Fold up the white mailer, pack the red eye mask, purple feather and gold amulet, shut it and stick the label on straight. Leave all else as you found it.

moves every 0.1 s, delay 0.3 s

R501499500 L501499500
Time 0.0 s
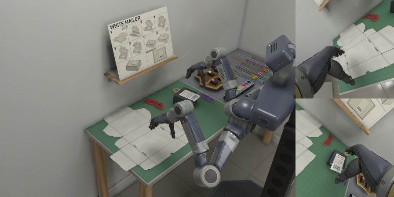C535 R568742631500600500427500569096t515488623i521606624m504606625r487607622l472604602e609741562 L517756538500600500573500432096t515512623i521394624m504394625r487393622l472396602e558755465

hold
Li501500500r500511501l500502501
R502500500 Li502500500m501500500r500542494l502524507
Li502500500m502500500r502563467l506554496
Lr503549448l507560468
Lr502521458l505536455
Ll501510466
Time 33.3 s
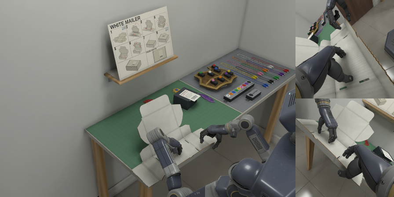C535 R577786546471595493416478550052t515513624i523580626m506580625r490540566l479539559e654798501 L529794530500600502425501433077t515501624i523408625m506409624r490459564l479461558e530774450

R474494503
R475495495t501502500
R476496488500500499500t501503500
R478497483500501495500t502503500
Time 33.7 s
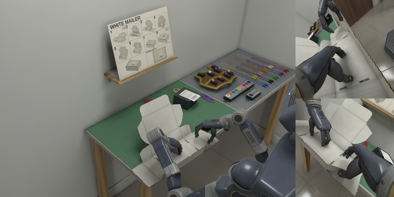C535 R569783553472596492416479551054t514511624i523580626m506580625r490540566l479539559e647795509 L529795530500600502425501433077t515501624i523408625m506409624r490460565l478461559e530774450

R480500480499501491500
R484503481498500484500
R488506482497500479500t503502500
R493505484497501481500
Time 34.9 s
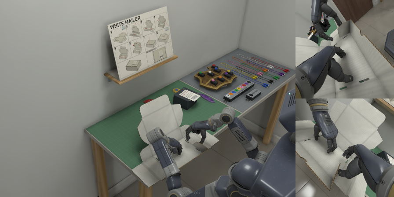C535 R559781549479597491415486551051t517514624i523580626m506580625r490540566l479539559e637790515 L529795530499600502425501433077t515501624i523408625m506409624r490460565l478461559e530774450

R505503543502493499500
R500503545503492498500
R497505545503493497500
R490510543502494498500
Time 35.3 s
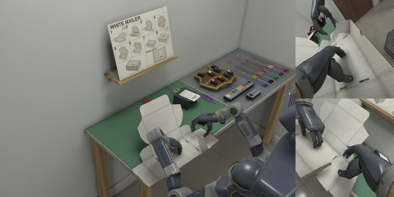C535 R567781565473596492414480546052t516514624i523580626m506580625r490540566l479539559e643791517 L529795530499600502425501433077t515501624i523408625m506409624r490460565l478461559e530774450

R484514537502496499500
R489510522
R496504507
hold
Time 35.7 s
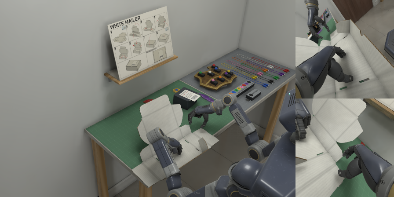C535 R565785585477597493409481536052t516514624i523580626m506580625r490540566l479539559e639783529 L529795530500600502425501433077t515501624i523408625m506409624r490460565l478461559e530774450

R499501499
hold
hold
hold
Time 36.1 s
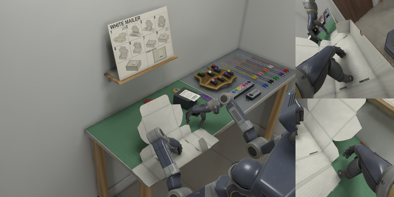C535 R564786589477597494409481536052t516514624i523580626m506580625r490540566l479539559e638781531 L529795530499600502425501433077t515501624i523408625m506409624r490460565l478461559e530775450

R499500499
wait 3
R493508496t499508500i500492500m500491500
R489513492t499512500i500488500m500488500
R492508486t500511500i500487500m500488500
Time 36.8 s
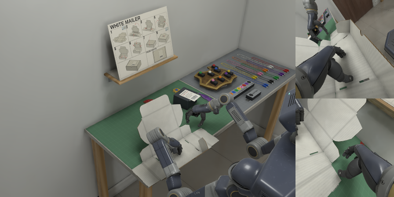C535 R563786588477597494409481536052t516514624i523580626m506580625r490540566l479539559e638781531 L529795530500600502425501433077t515501624i523408625m506409624r490460565l478461559e530774450

R498498481500501500500t500510500i500487500m500488500
R502492477499502499500t500509500i500494500m500494500
R503491476499503498500t500503500i500502500m500496500
R499490476499505498500t500503500
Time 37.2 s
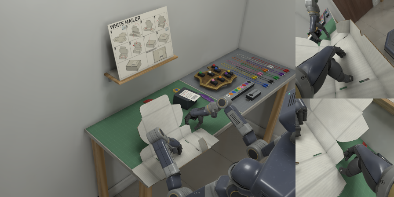C535 R560789584477597494409481536028t515525624i523568626m506567626r490540566l479539559e638783529 L529795530500600502425501433077t515501624i523408625m506409624r490460565l478461559e530774450

R492491477499507497500t500504499i500494499m500496499
R485493479499510496500t501513496i499487497m500493497r500500497l500500498
R480494481499513496500t502521492i499485496m499489495l501500497
R477496483502516499500t500497501i501503501m500503501r500500501l500500501
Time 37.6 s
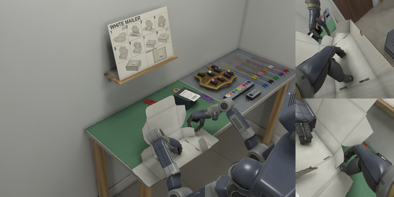C535 R561785573479598494411483542018t515531624i523566626m506561626r490540566l479539559e638786524 L529795530500600502425501433077t515501624i523408625m506409624r490460565l478461559e530775450

R476499486506518502500i502508503r500500502l500500502
R478502490512515507500i501509503
R480504494517510512500i501506501r500500501
R483506497516505511500
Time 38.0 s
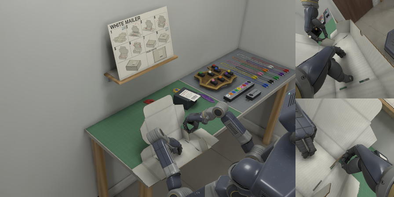C535 R552783566481598500422485561002t516540622i523557624m506557624r490540565l479539559e634786521 L529795530500600502425501433077t515501624i523408625m506409624r490460565l478461559e530774450

R487506500511503508500
R492504501506502504500
R497502501i500501500
Ri500500501
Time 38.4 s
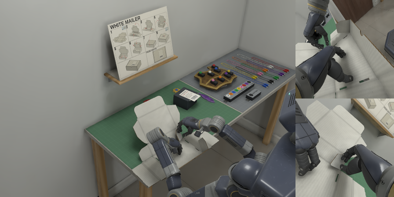C535 R543784565469592524434461565014t515533624i524563626m506561625r490540566l478539560e637790513 L529795530499600502425501433077t515501624i523408625m506409624r490460565l478461559e530774450

Ri500499500
R500501500
Ri500499499
Ri500499500
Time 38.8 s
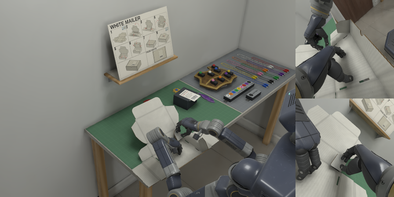C535 R542784565467590528436457564014t515533624i524563626m506561625r490540566l478539560e638791511 L529795530500600502425501433077t515501624i523408625m506409624r490460565l478461559e530774450

R500501500
hold
hold
R500500500i499499500
hold
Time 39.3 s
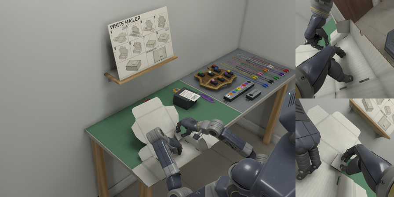C535 R542785565467590527436457564013t515533624i524561626m506561625r490540566l478539560e638791511 L529795530500600502425501433077t515501624i523408625m506409624r490460565l478461559e530774450

R497498505495500495500t500491500i500509499m500508500
R492494513486499486500t500483500i500519499m500517500
R495490510484498484500t500476500i500529498m500523500
R506488497491497491500t500474500i499537497m500525500
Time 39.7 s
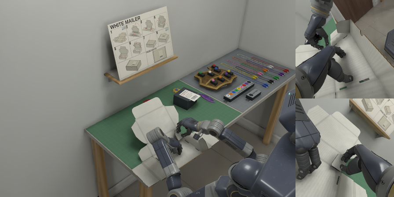C535 R542785565468591526436459565013t515533624i523560626m506561625r490540566l478539560e638791511 L529795530499600502425501433077t515501624i523408625m506409624r490460565l478461559e530774450

R517488487499496497500t500481500i500524499m500518500
R523488482503496501500t500489500i500507501
R524489479504496502500i501495502
R524489479504495503500
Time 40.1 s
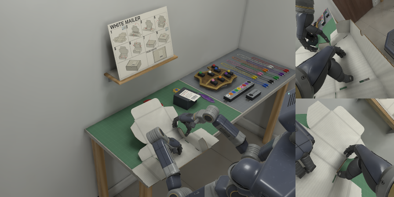C535 R544780566483598510428481567074t515504625i523598623m506590626r490540566l478539560e627783520 L528795530500600502425501433077t515501624i523407625m506409624r490460565l478461559e530774450

R528490484504492503500m500501500
R534493494504488504500
R542497505504483506500i500499500
R549502513504478507500
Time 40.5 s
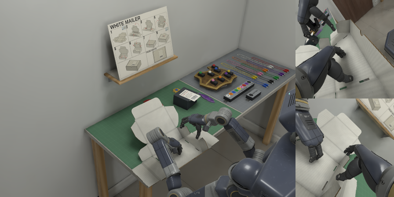C535 R554775557479597515424474560084t515497625i524597625m506595626r490540566l478539560e634788516 L529795530500600502425501433077t515501624i523407625m506409624r490460565l478461559e530774450

R552508515504477509500
R553516513503479512500
R551522510502482514500
R549526508502484514500
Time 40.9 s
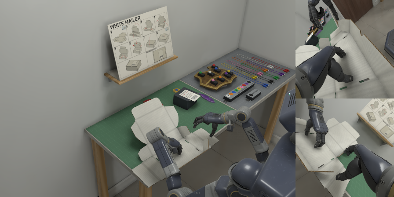C535 R574774559466593513414463535084t515498625i524596625m506596626r490540566l478539560e647794511 L529795530500600502425501433077t515501624i523407625m506409624r490460565l478461559e530774450

R544531502502487516500
R536536495502492521500
R528539488502496524500 L500515498
R522539485501498526500
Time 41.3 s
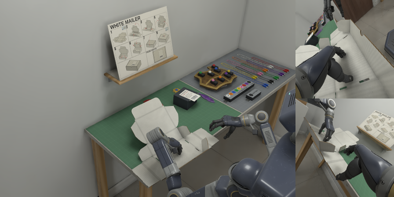C535 R595783562444583506418444510084t515498625i524596625m506596626r490540566l478539560e659798500 L529795530500600502425501433077t515501624i523408625m506409624r490460565l478461559e530774450

R514538487501500523500
R504537493501501517500
R497535498501500513500
R493532500501499510500
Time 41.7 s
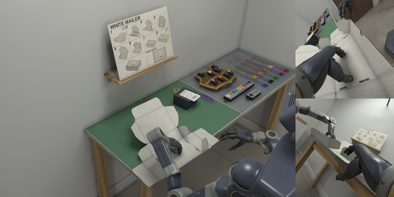C535 R606799556417556504444417504084t515498625i524596625m506596626r490540566l478539560e664799483 L529795530499600502425501433077t515501624i523408625m506409624r490460565l478461559e530774450

R490525503500499506500
R485515508500500503500
R482506511
R481501512
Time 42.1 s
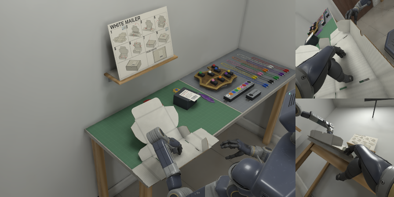C535 R605813555408539505461408502084t515497625i524596625m506596626r490540566l478539560e664799483 L529795530500600502425501433077t515501624i523408625m506409624r490460565l478461559e530774450

R486495510
R494486506500500498500
R499485503500500497500
R500492501
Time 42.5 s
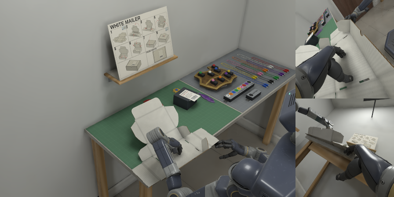C535 R598815560407537505463407502084t515498625i524596625m507596626r490540566l478539560e663799489 L529795530500600502425501433077t515501624i523408625m506409624r490460565l478461559e530774450

hold
hold
R500491501500500499500
R501480502500500496500
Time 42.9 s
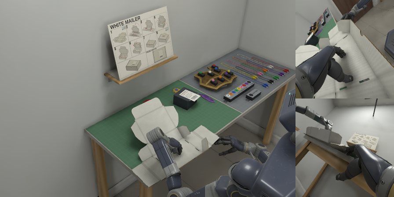C535 R597811561408540505460408502084t515498625i524596625m506596626r490540566l478539560e663799489 L529795530500600502425501433077t515501624i523408625m506409624r490460565l478461559e530774450

R500473504500498491500m500500499
R497469504499497486500
R495466501499499483500m499501499
R493467497499501483500
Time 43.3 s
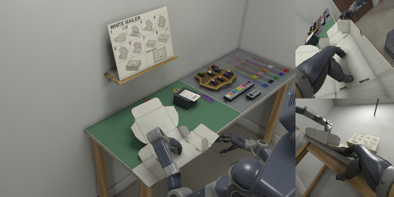C535 R598805562410544505456410502083t515497625i524596625m506595626r490540566l478539560e663799488 L529795530500600502425501433077t515501624i523408625m506409624r490460565l478461559e530774450

R491468494499504484500m500503500
R489468490499507485500
R486470486499509486500m501500501
R484473484498510486500i500502500
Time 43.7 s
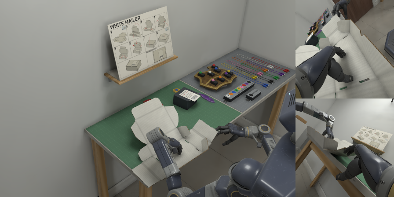C535 R596791562424565503435424504083t515497625i524595625m506596624r490540566l478539560e662799490 L529795531500600502425501433077t515501624i523408625m506409624r490460565l478461559e530774450

R482477481498511487500
R481481479497512490500i500502500
R481486479496513495500
R482491479495515499500
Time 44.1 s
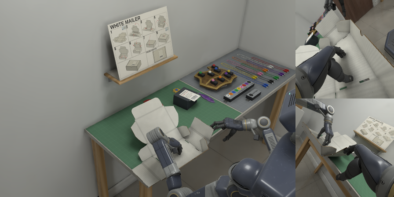C535 R591779556441580511421440515084t515498625i524595625m507596625r490540566l478539560e662799491 L529795530500600502425501433077t515501624i523408625m506409624r490460565l478461559e530774450

R486498479492519506500
R489504480490522513500i501502500
R491507481491521516500
R491507483493520515500e528489461
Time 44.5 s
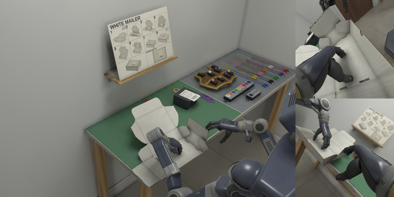C535 R583774547449584517424446537084t515498625i523596626m507596625r490540566l478539560e663799490 L529795531500600502425501433077t515501624i523408625m506409624r490460565l478461559e530774450

R491507486495518514500e516488462
R491507490498516513500i501499500e506488462
R491507490499515511500i501498500
R489504494499511509500i501497500
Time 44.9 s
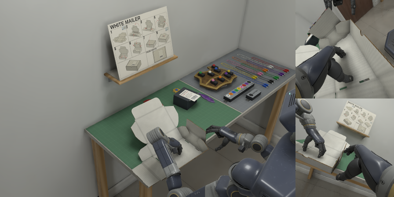C535 R579776539437574526454438564085t515498625i523598625m507596625r490540566l478539560e676796473 L529795530500600502425501433077t515501624i523408625m506409624r490460565l478461559e530774450

R486502503499505505500
R485502512i501498500
R486501516
R487501516499499499500i500499500
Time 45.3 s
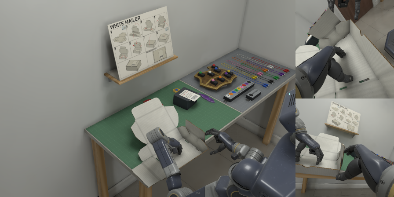C535 R575777536433564537477434572084t515497625i524596625m507596625r490540566l478539560e675791457 L529795530499600502425501433077t515501624i523407625m506409624r490460565l478461559e530774450

R487501516498499499500
R486500513499497494500t500501500
R485500507499492484500t500502500
R484501502499489476500i500501500e483502588
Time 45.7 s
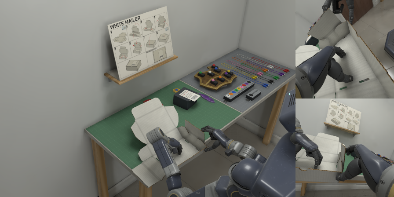C535 R569777543433564536477435572084t515496624i524595625m507596625r490540566l478539560e671796468 L529795530499600502425501433077t515501624i523407625m506409624r490460565l478461559e530774450

R484503500498490472500e472490591
R486503498498492477500t499504501e471484571
R492502499499495488500e484489535
R497502499499498496500i502499501e495496509
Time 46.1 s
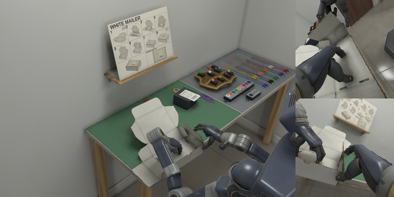C535 R564778545448581528453446570086t515495624i523596625m507596626r490540566l478539560e666799497 L529795530499600502426501433077t515501624i523408625m506409624r490460565l478461559e530775450

Rt501506500
hold
Rt501505501i501497501m500498500 L500510497
Rt501508502i501495501m500496500r500500498l501500498 L500498496
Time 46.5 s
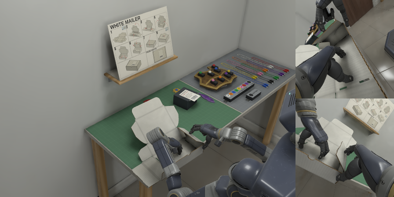C535 R562778545460589524441455568086t514496624i523597625m507596626r490540566l478539560e659794515 L529795530500600502425501433077t515501624i523408625m506410624r490460565l478461559e530774450

Rr500500497 L498486495499499498500
Ri500494500m500497500r500500497l501500497 L494474492499495497500t501500500m501499500r500500501l501500501
Rr500500497 L487470487498489494500
Ri500495500r500500497l500500498 L476472481496482491500
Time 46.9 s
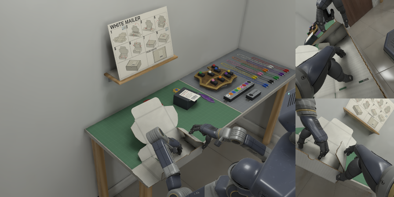C535 R562779545460589524441456568082t515499625i523597626m507593625r490540565l479539558e659794516 L528794530501600501426501433077t514499624i523407625m506407625r490460565l478461559e530774450

Rt499501500m500501500r500500497l500500498 L467475477495477488500
R500501499i501497501r500501498l500501498 L464476475494474487500
Rt499499500r500502500l500501500 L464476474493473487500
Rt499498499i501497500m500501500l500500501 L464475474493473487500
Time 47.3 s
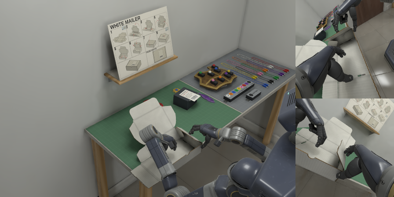C535 R562779545460589524441456568076t516502626i523595625m507591626r490540561l479540556e659794515 L520781523511599498442505419077t515499624i523407625m507407625r490460566l479461560e527772448

Ri500499500m500503500r500500502l500499502 L464478479494473486500e487487488
Rt500496499i501500500m500503500r500499505l500499504 L465484489495473486500
Rl500499504 L466492502495473485500
Rt500498500r499500502l500500502 L468501518496474484500
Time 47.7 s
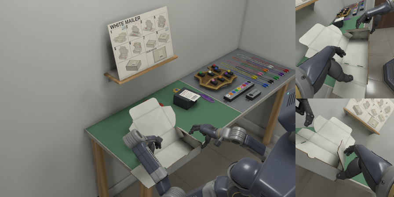C535 R561778545460589524441456568079t515501625i523596625m507593626r490541561l479540555e659794515 L504770513533594497481504402077t515499624i523407625m507407625r490460566l479461560e522768443

Rr499500501l500500501 L469507530497474484500
Ri500498501r500500501 L470510535497474484500
Ri500497501 L471511537497473485500
L472511538498473485500
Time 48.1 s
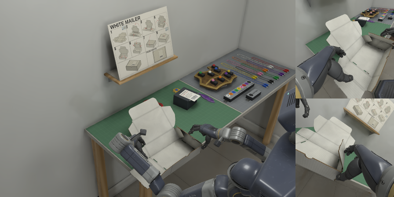C535 R561778545460589524441456568084t515497624i524598625m507595625r490540565l478539559e659794515 L490768517555583509522496402077t515499624i523407625m507407625r490460566l479461560e518762443

L477511537498475486500
Ri500498500 L486509535498479488500
Ri500501500 L501505533499485492500
L520500529500492497500
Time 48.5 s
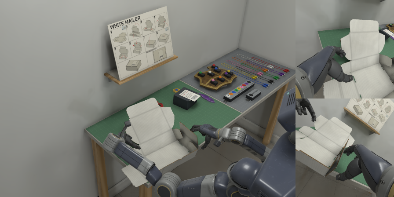C535 R561779545460589523441456568083t515498625i524595626m507595625r490540566l478539560e659795515 L477772534566569530555482419077t515499624i523407625m507407625r490460566l479461560e517755451

L532493519e511521500
L532485502503500503500e509525490
L527479487505500505500e509527484
L525475480505500505500e508524483
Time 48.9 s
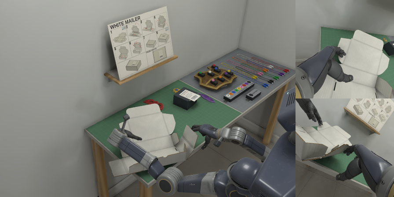C535 R561779545460589523441456568083t515498625i524596626m507595625r490540566l478539560e659794515 L480773548567562541567474431077t515499624i523407625m507407625r490460566l479461560e519754458

L524476476505501505500
L523479475506501505500
L523484474506501505500
L524488472506501506500
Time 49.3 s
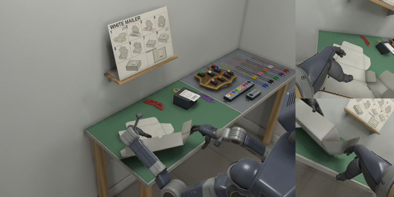C535 R561779545460589523441456568083t515498625i524596626m507595625r490540566l478539560e659795515 L492764542562564546569483430077t515499624i523407625m507407625r490460566l479461560e523766451

L523491473505501506500
L520494476505501505500
L518497478504501504500
L517499480504501503500
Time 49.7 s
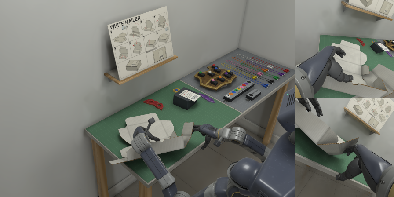C535 R561779545460589523441456568083t515498625i524596626m507595625r490540566l478539560e659795515 L501758530557564551570496428077t515499624i523407625m507407625r490460566l479461560e529776443

R500501500499501498500 L513499485503500502500
R500503500497501494500 L506500493501500501500
R499505500496501491500 L502500499
R498505501495502490500
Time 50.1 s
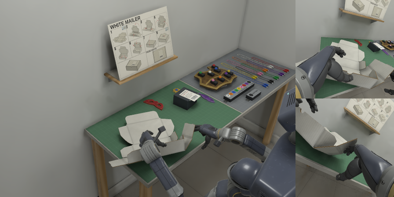C535 R561779545461589523441456568083t515498625i524596626m507595625r490540566l478539560e659795515 L508757521553564556570505428077t515499624i523407625m507407625r490460566l479461560e536783438

R498504499497498490500
R498503497502489493500
R498504496504483496500
R500505496503482498500
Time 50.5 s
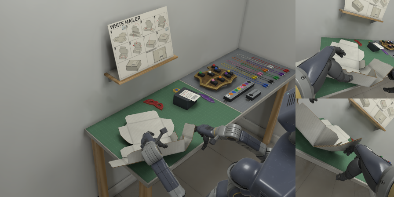C535 R561781545474595518437469571083t515498625i524596626m507595625r490540566l478539560e653791522 L509757520553564556570505428077t515499624i523407625m507407625r490460566l479461560e537785437

R501505497501486499500
hold
hold
hold
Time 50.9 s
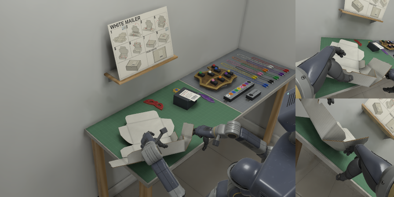C535 R560784544476596516420471553083t515498625i524596626m507595625r490540566l478539560e655790524 L509757520553564556569505428077t515499624i523407625m507407625r490460566l479461560e537785437

Rm500501500
hold
R502499500
R502498500
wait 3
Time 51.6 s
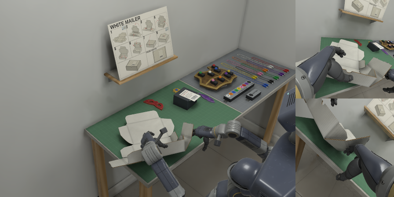C535 R560784543475596515419471551084t515498625i524596626m507596626r490540566l478539560e656791524 L509757520553564556569505428077t515499624i523407625m507407625r490460566l479461560e537785437

L488498490499497498500
L475497481497494497500
L469498477497495498500e487491490
L470500475498499500500
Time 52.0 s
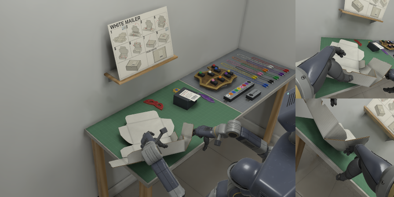C535 R560784543475596515419471551084t515498625i524596626m507596626r490540566l478539560e656791524 L509757520553564556570505428077t515499624i523407625m507407625r490460566l479461560e537785437

L482503474496506504500
L496507475493513508500
L508510477491517512500
L516511480490519514500
